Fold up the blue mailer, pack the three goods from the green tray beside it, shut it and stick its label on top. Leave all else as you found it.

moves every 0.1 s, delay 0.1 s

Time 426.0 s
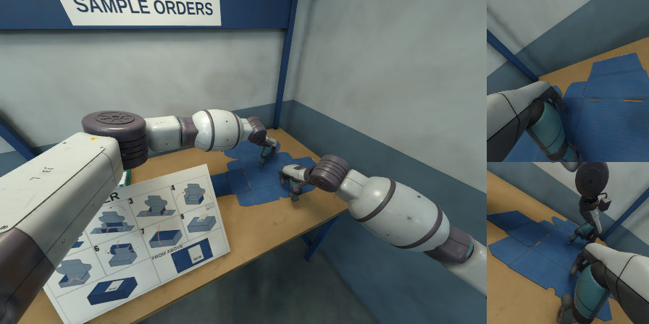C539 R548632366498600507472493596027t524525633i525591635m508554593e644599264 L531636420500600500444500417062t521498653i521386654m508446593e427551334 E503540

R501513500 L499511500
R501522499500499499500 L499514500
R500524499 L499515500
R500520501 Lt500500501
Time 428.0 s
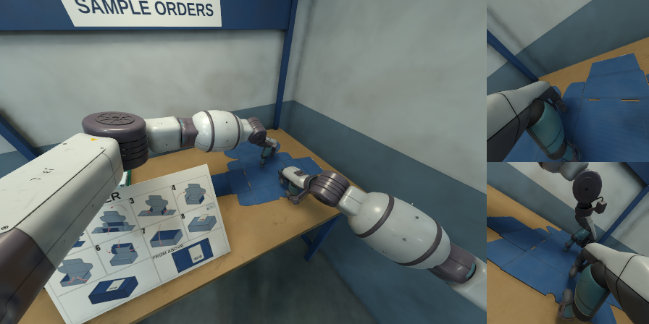C539 R547635371492596526472473592022t525529633i525589635m508554592e644604256 L532636420501600501443501418057t520496653i521391655m508446585e427551334 E503540

Lm500499500
R500501502 Lt502500500i500497500m500500502
R500502503 Lt502501500m500500504
Lm500500504
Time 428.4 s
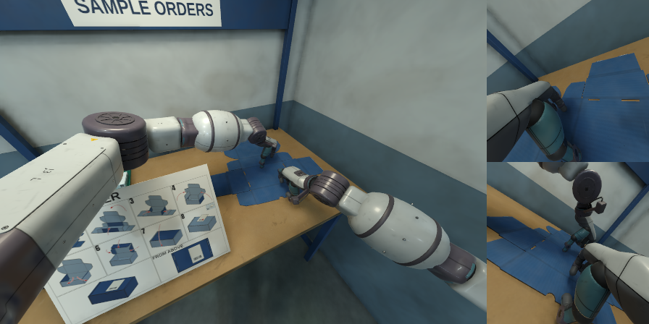C539 R547635371492596526472473592027t524525633i525591635m508554593e644604257 L532636420500600501443501418057t520496653i522391655m508446586e427551334 E503540

Li500496500m500500503
Lm500500502
Lm500500502
Lt502501501
R501501500497500499500
R502501496492500498500 L499515501m500500501
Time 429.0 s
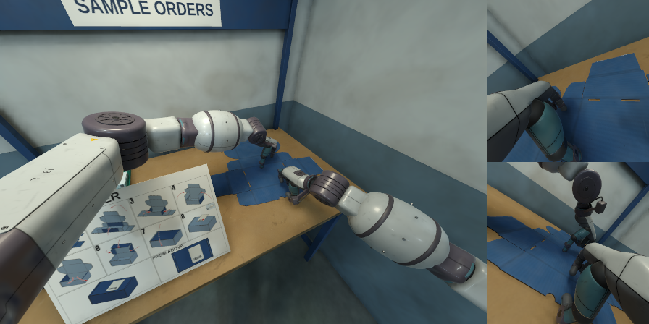C539 R547635371492596526472473592027t524525633i525591635m508554593e644604257 L532636420500600500443501418059t520496653i521389655m508446590e427551334 E503540

R503500494487500496500 L499516502
R503500493485500496500
R502503495488499497500
R501512498
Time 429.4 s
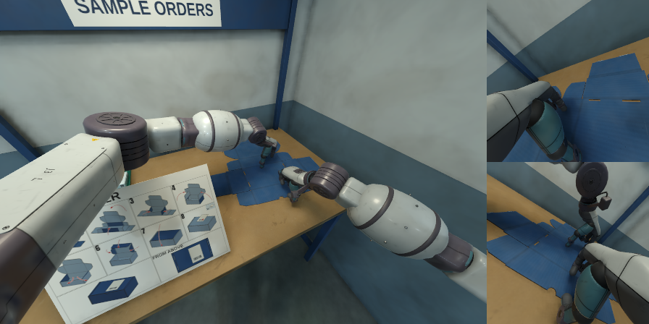C539 R548634367497599510472490595027t524525633i525591635m508554593e644601263 L532636421500600500443500418059t520497653i522389655m508446591e427551334 E503540

R501518500498500499500e500502500
R500520501
R500515505
R498509509
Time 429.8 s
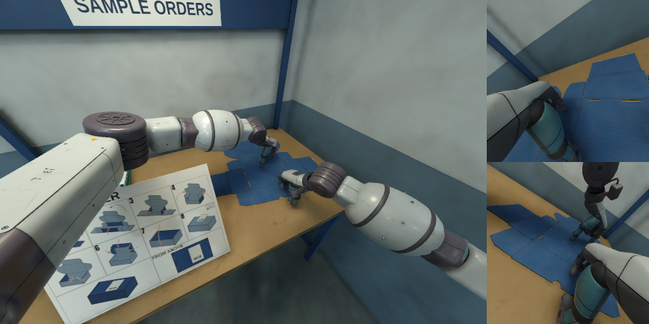C539 R548640366498600507471492595027t524525633i525591634m508554593e643601262 L532635421500600500443501418059t520497653i522389655m508446591e427551334 E503540

R497508512 L499516500
R497508514i499502501 L499516499
R498508512
R499508509t501501501i499503502 Lt502502500
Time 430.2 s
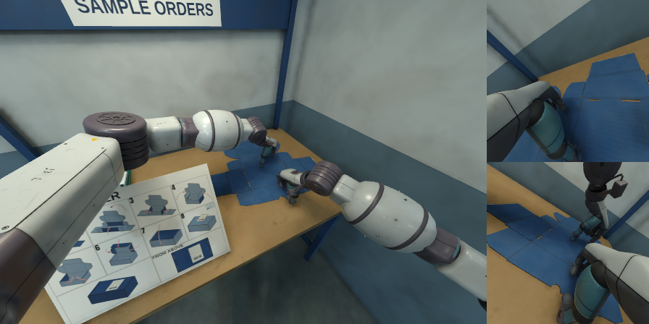C539 R547640369498600507471493595028t524524633i525590634m508554593e641602265 L532636421500600500444500417059t519495654i521387655m508446591e427551334 E503540

R499507507
R499503507502500501500t500503500
R499500507504500501500
R499497506508500502500t500504499
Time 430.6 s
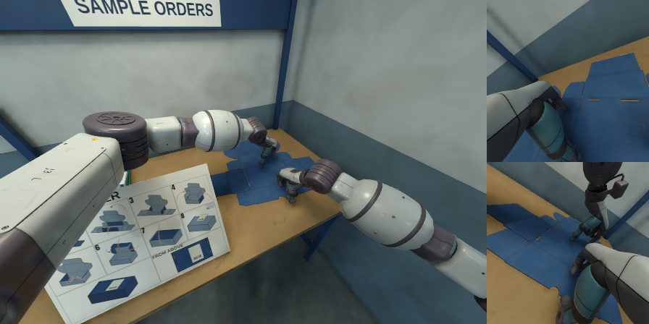C539 R547639370498600507471492595031t524522635i524592636m508554593e641602265 L532635420500600500443500418059t519495653i521387655m508446591e427551334 E503540

R500493506511500504500t500506497i500499499
R500490506514500505500
R500491505513500504500t500508496
Rt499507496
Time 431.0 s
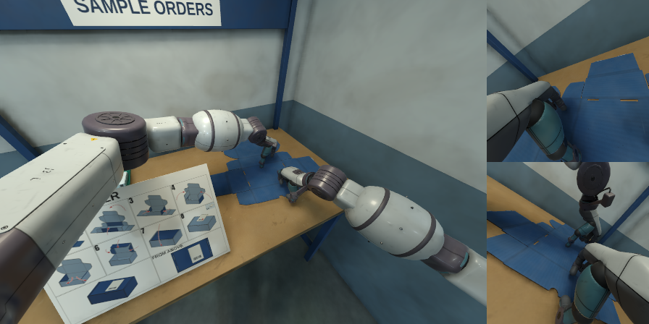C539 R547636370493597522472477593030t525522635i525591635m508554593e644604258 L531635420500600500443500418060t519496653i521386655m508446591e427551334 E503540

Rt500508496
hold
Rt500508496
L500515499e499498500
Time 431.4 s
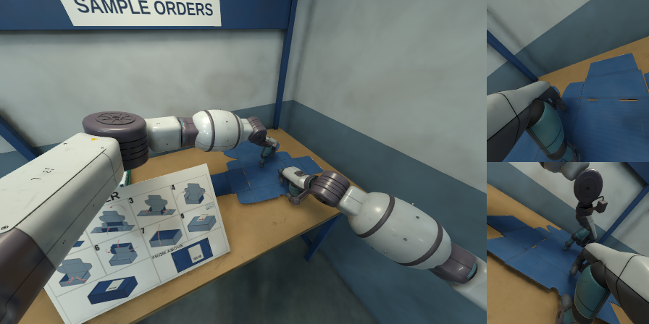C539 R547635370492596526472473592029t524524634i525591635m508554593e644604257 L531636421500600500444500417060t519496653i521386655m508446591e427551334 E503540

Le502488501
L500516499e505481502
Rt500498502 Le507478502
Rt500495503 Le509479502
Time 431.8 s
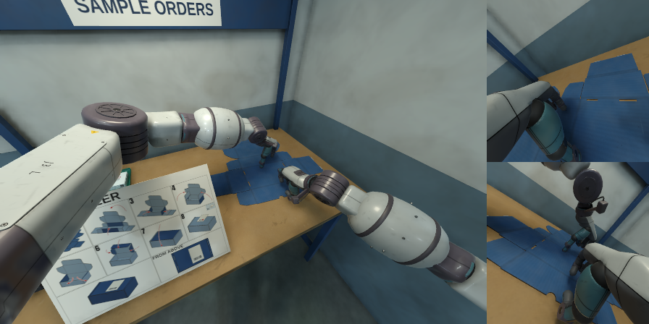C539 R547635371492596526472473592022t524531630i525591635m508554593e644604257 L532636420500600500443500418061t519497653i521387655m508446591e430542335 E503540

Le509480501
R500501502t500497501 Le509485501
hold
hold
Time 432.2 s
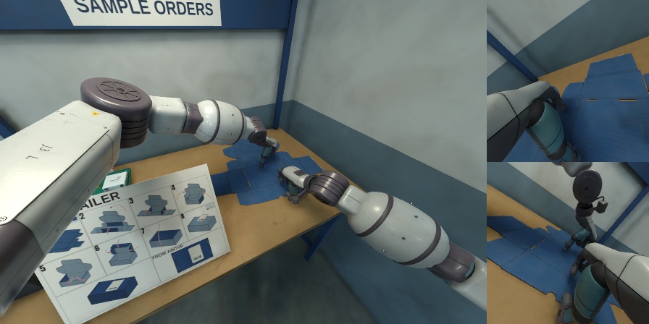C539 R547635371492596526472473592027t524526633i525591635m508554593e644604257 L532636420500600500443500418061t518497653i521386655m508446591e434534335 E503540

hold
R500495504502500501500
R499489506505500502500
R498485509507500502500
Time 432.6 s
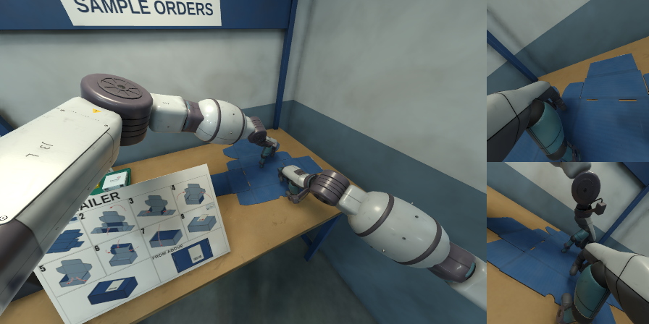C539 R547632372491595529472469591027t524526633i525591635m508554593e644604256 L532636420500600500443500418060t518497653i521386655m508446591e434534335 E503540

R498484511506500502500e499499502
R496482515505500501500e497498508
R496483519504500501500e495499512
R500488523501500500500e494497516
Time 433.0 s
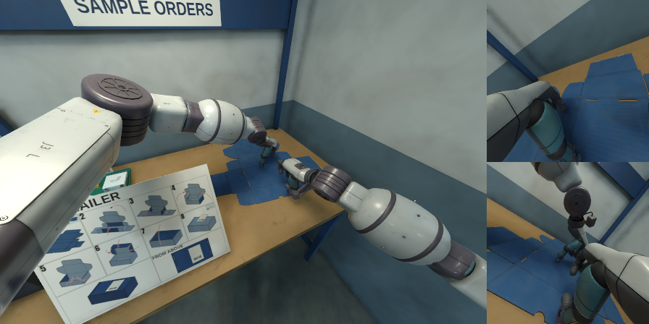C539 R545624378489592537473462588027t524526633i525591635m508554593e643604259 L532636420500600500443500418060t518497653i521386655m508446591e434534335 E503540

R506493527498500499500e495493519
R511497530495500499500e495489521
R513503530493500499500e495489521
R515507529491500498500
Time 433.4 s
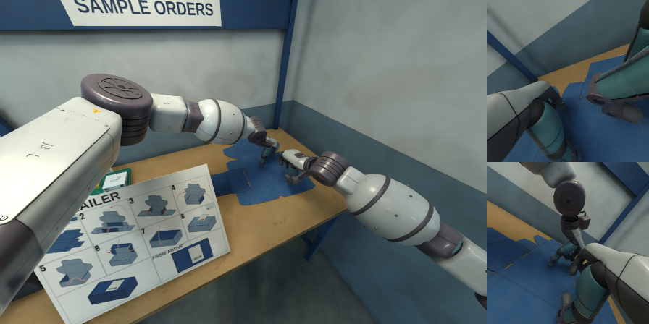C539 R549623388491595531472467590027t524526633i525591635m508554593e641600267 L532636420500600500443500418061t518497653i521386655m508446591e434534335 E503540

R515510528489500496500
R516510528487500496500
R514512527487500496500
R509516526485500496500
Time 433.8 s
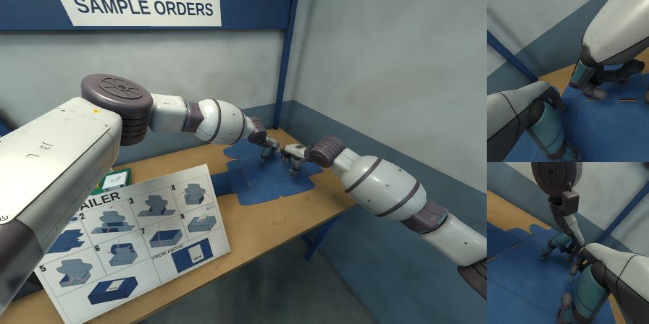C539 R555627398496599515471485594027t524526633i525591635m508554593e636596278 L532636420500600500443500418060t518497653i521386655m508446591e434534335 E503540

R503518524485500495500
R500512516490500496500
R500503507 L499514499
R501484501 L498503499
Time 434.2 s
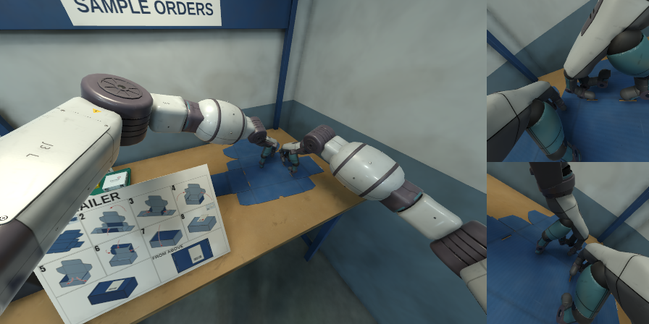C539 R556631404500600500471500596027t524526633i525591635m508554593e630593287 L532636420500600500443500418061t519497653i521386655m508446591e434534335 E503540

R500468499 L496492498502502499500e489492498
R496460492503499501500 L485488499502507499500e478492496
R490463480506497503500 L471488499501513499500i500499500m500500502e466499494
R483473465510495504500e522499476 L462495497500517499500t500501500e458512493
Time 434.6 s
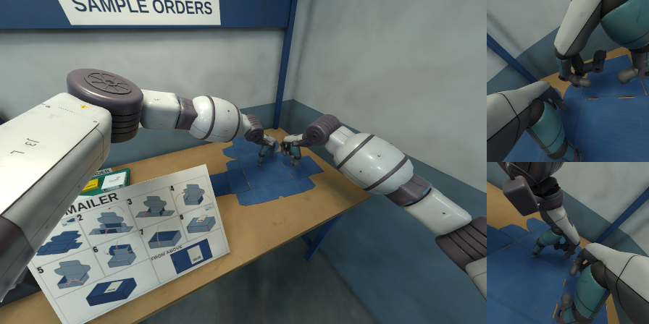C540 R554617400499600505469495595027t524526633i525591635m508554593e633589286 L526632419500600502436501423061t522498654i521386655m508446591e426532333 E503540

R479484456513494505500e525505466 L462498497500518499500e457520491
R475493452514494506500e523510463 L463499498500518499500e460525490
R472495454513494506500 L463500497499518499500e463527489
R464498459510495505500 L462500498499518500500
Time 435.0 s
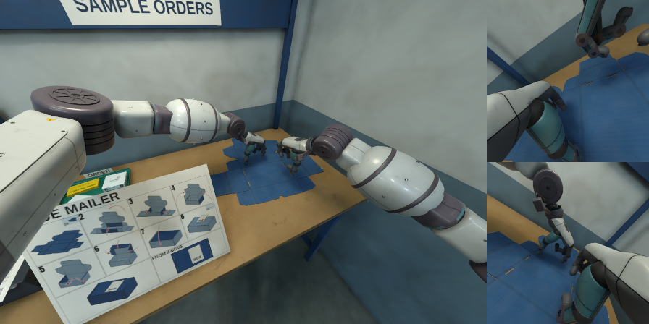C540 R544611383491597523463475589027t524526633i525591635m508554593e642592272 L510631418501600502419502442063t521498653i521386655m508446593e410540329 E503540

R457501465507496503500 L463500498499517500500
R450505473504497502500 L471505499499514500500
R446507479 L481511499499509499500
R445508482 L491517500499505500500
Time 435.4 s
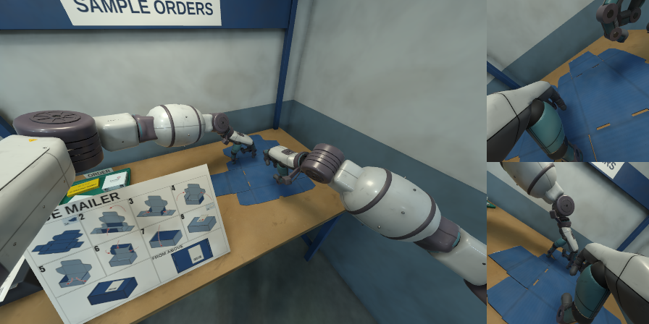C539 R525612371486594530460467586027t524526633i525591635m508554593e636602272 L499633417502600502409502459063t521498653i521386655m508446593e402549326 E503540

R445509483499499500500e463523522 L497520500e503510500
R445508483e462521521 L501513500
R449507484500499500500e463520519
R466506490 Lt500498500
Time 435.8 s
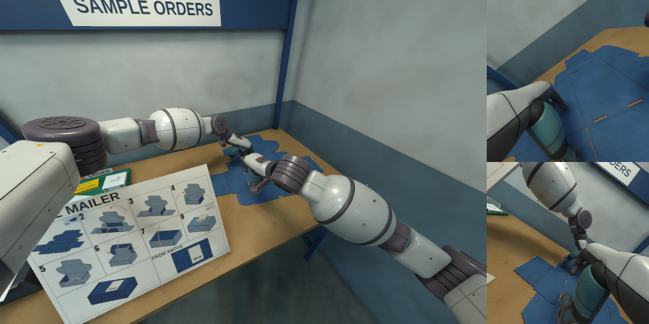C539 R502615364486595529459467585027t524526633i525591635m508554593e620611281 L498636417500600501408500460065t520500653i521386655m508446593e403551327 E503540

Lt501497500
R499501501 Lt501497500i500501500
hold
hold
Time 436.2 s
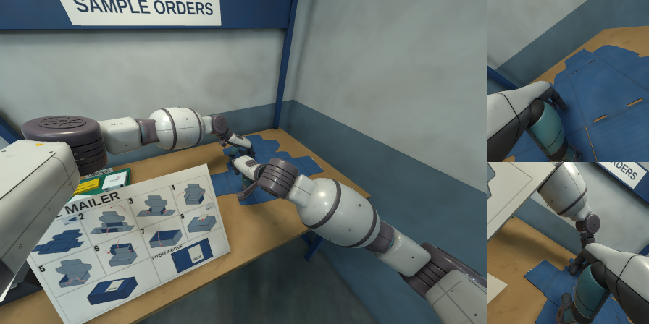C539 R499615363486595529459467585027t524526633i525591635m508554593e617612282 L498636417500600501408500460065t521500653i521385655m508446593e403551327 E503540

Lt501496501
R510503503498501499500 L499503500t501495501
R528505505496502498500 L499490500i500502500
R543506506494503498500 L508484501500495498500
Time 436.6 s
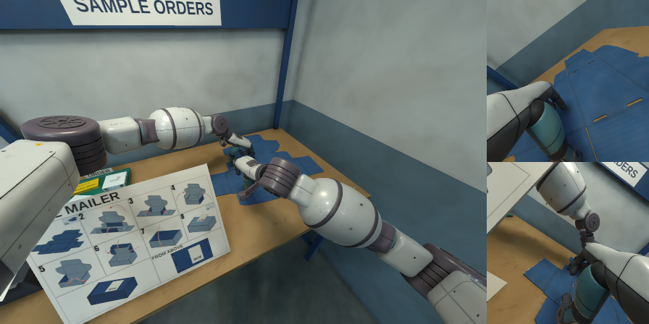C540 R504616363488595527460470587027t524526633i525591635m508554593e621611280 L498635417500600500408500460061t521497653i521386655m508446593e403550326 E503540

R548505505493504498500e531481485 L522484502501489498500t501500500e508480504
R548505504493504497500e529480486 L534493502500484499500t500502500i500499500e520476509
R547506505493504497500e527481487 L537498504500482500500e528473511
R547508505493504497500e526483486 L537502505500482500500e533473511
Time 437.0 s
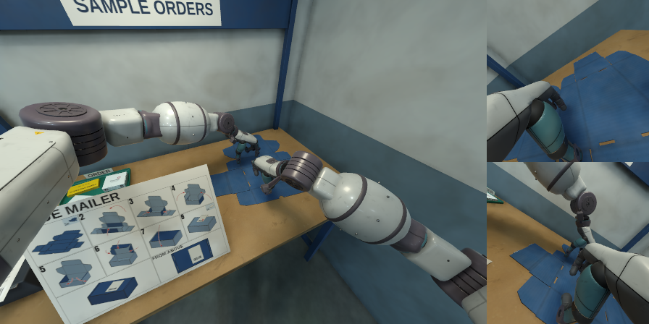C539 R523619365492598519464480591027t524526633i525591635m508554593e632604275 L509631418502600500418501443061t522497654i521386655m508446593e409541330 E503540

R547506505493504497500 L536502505501482500500
R546507505493504497500 L536500504501482500500
R546509505493504498500 L537500503501482500500
R537519503495503498500 L532503504501484501500
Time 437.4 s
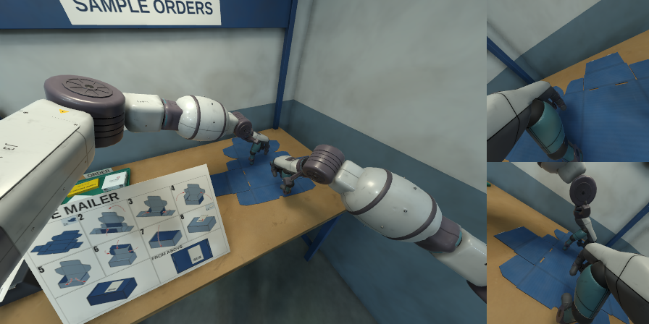C540 R543622366497599509468490594027t524526633i525591635m508554593e642597268 L524631420502600501435502424062t522498654i521386655m508446593e425531333 E503540

R523535502497502499500 L524508504501488501500e533491504
R508536501 L514514503501493500500e519505503
R501521501 L505518502501497500500e506517502
R499505500500500499500 L499517500e498520501
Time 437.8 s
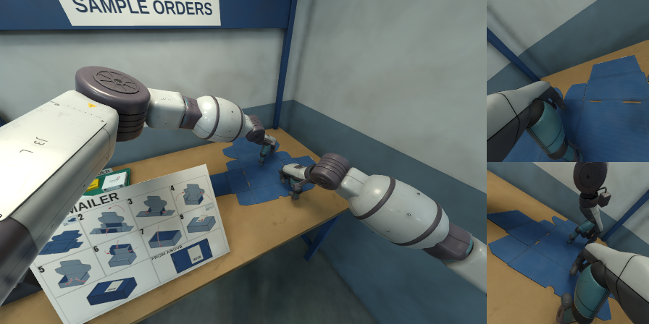C540 R549633367497600507470493595027t524526633i525591635m508554593e643599263 L531635421501600502444502417063t521499653i521386655m508446593e433533335 E503540

L498512499
hold
hold
Lt500502500
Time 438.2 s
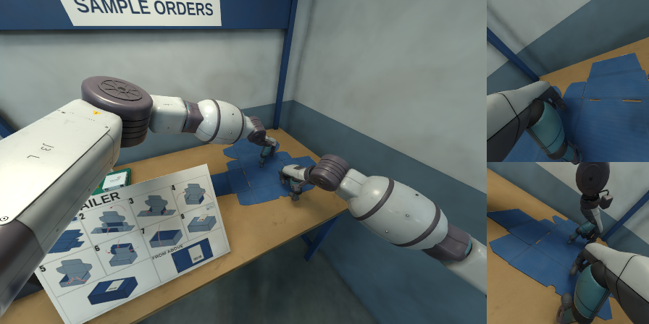C539 R549633367498600507470493595027t524526633i525591635m508554593e644599264 L531636422500600500444500417061t521497653i521386655m508446593e434535335 E503540

R499505501
R498514501500501500500 L498514500t501502500
R498521501
R499521501 L498515500
